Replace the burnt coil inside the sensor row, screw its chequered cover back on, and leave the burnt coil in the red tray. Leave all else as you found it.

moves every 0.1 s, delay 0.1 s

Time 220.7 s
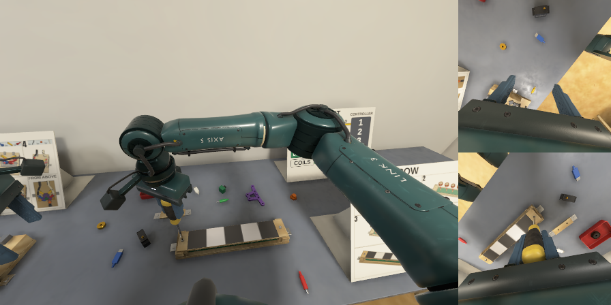C535 R466586307501600503410499543029e540533318 L397580286500600500545500411076e368540219 E492534

R500503500500557500500
R500503500500557500500
R500503500501558500500
R500503500501558500500
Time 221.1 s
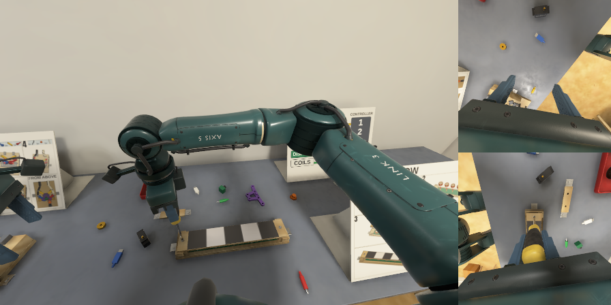C535 R466586307502600501471500596029e539531317 L397580286500600500545500411076e368540219 E492534

R500503501501558500500
R500503501500558500500
R501503501500558500500
R501503501501558500500e502492499
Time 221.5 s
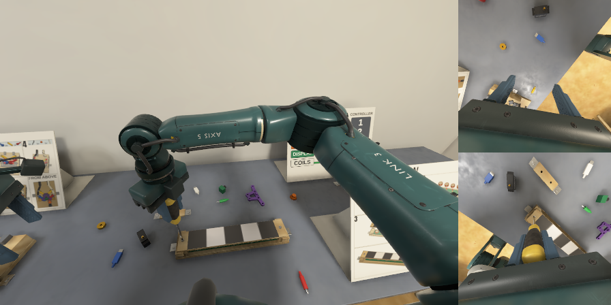C535 R466586307502600499552500586029e539530317 L397580286500600500545500411076e368540219 E492534

R500503501501558499500
R500503501501558499500
R500503501501558499500
R501503501501558500500
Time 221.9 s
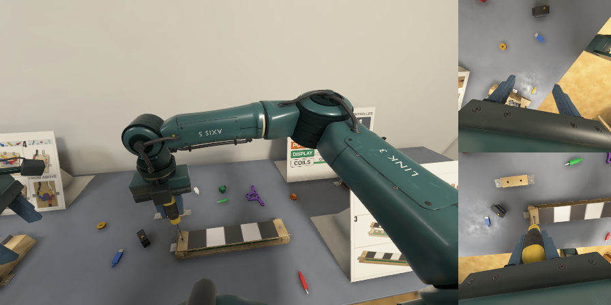C535 R466586307501600497600500509029e540526316 L397580286500600500545500411076e368540219 E492534

R501503501501558500500
R501503501500558499500e500486496
R500503502500558499500
R501503501500554499500
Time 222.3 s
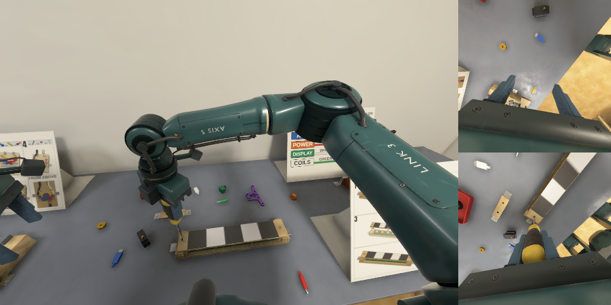C535 R466586307498600498574500432029e541521315 L397580286500600500545500411076e368540219 E492534

R501503501501534499500
R501503501500514499500
hold
hold
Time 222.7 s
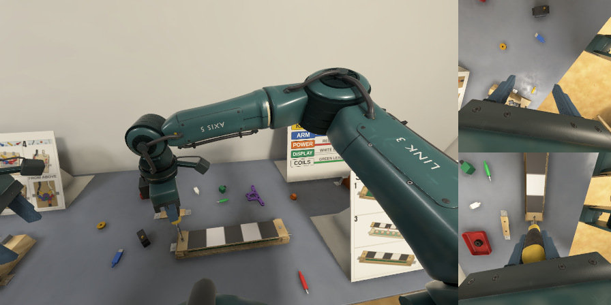C535 R465586307498600498541499409029e540519314 L397580286500600500545500411076e368540219 E492534

R501499500
R501496500501496499500
R501495500501477499500
R501497500500456500500
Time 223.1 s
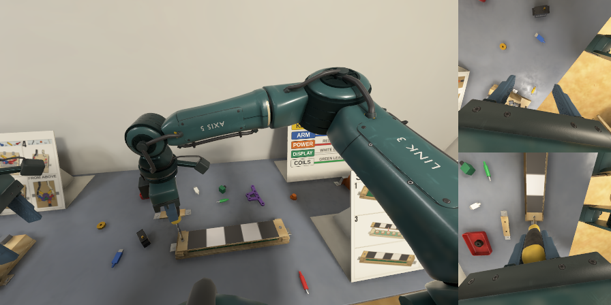C535 R466585307498600498542499409029e541519314 L397580286500600500545500411076e368540219 E492534

R500500500500446500500
R500501500500444500500
R500500499500443500500
R500500500500443500500
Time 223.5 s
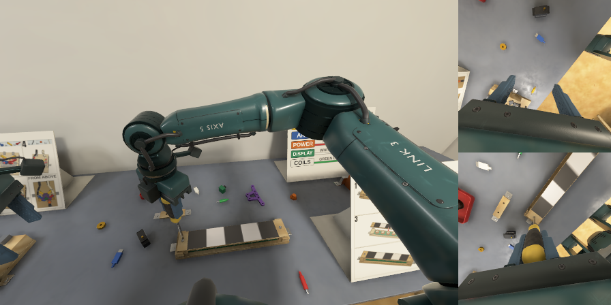C535 R466585307500600498595499469029e540524316 L397580286500600500545500411076e368540219 E492534

R500500500500443500500
R501500500500444500500
R500499500500444500500
R500500500500443500500
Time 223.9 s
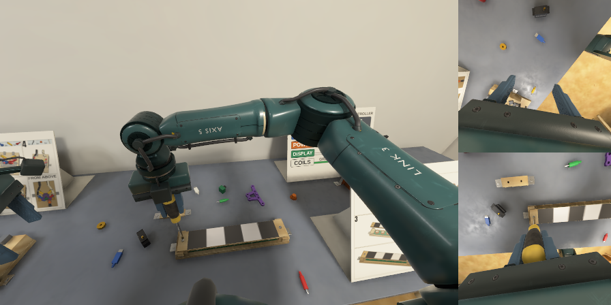C535 R466585307502600498587499550029e540527316 L397580286500600500545500411076e368540219 E492534

R500500500500443500500
R500500500500443500500
R500500500500443500500
R500500500500443500500
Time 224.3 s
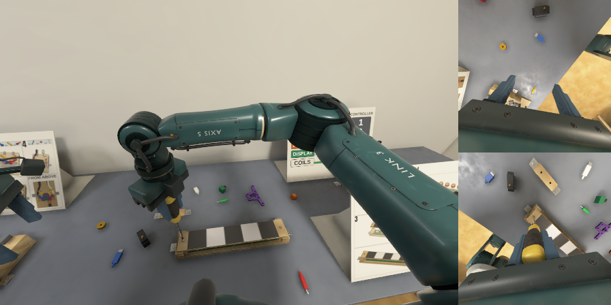C535 R466585307503600500521499598029e539530317 L397580286500600500545500411076e368540219 E492534

R500500500500444500500
R500500501500444500500
R500500501500443500500
R500500500500443500500
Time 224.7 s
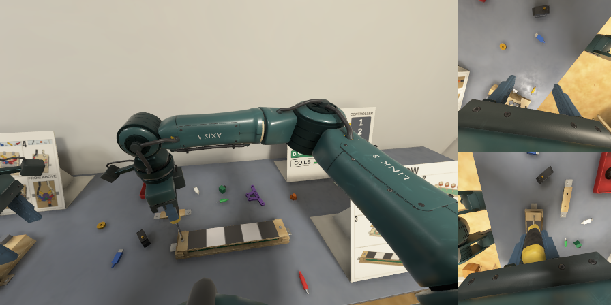C535 R466585307502600502451500587029e539532317 L397580286500600500545500411076e368540219 E492534

R500500500500443500500
R500500500500443500500
R499500500500443500500
R499499500500446500500
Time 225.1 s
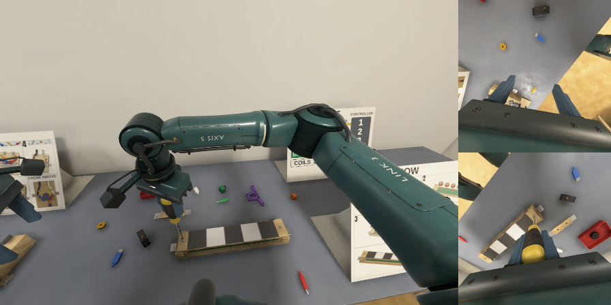C535 R466585307500600502403499522029e540534318 L397580286500600500545500411076e368540219 E492534

R500499500500459499500
R500500500500475499500
R500504499500488500500
R500507500500498500500
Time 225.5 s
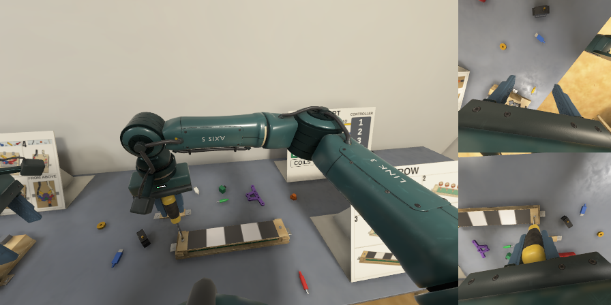C535 R466585307499600502407500463029e540535318 L397580286500600500545500411076e368540219 E492534

R500506500500513500500
R500503500500529500500
R501503500500543500500
R501503500500552500500
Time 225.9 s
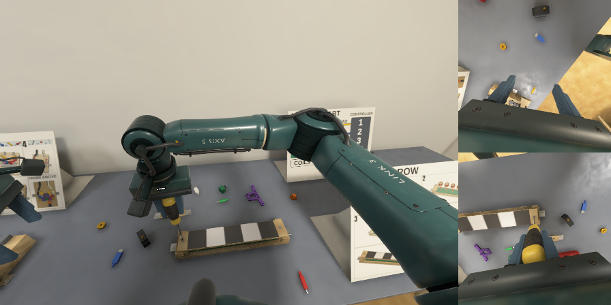C535 R466586307499600502402500479029e540535318 L397580286500600500545500411076e368540219 E492534

R500503500500557500500
R500503500500558500500
R500503500500558500500
R501503500500558500500
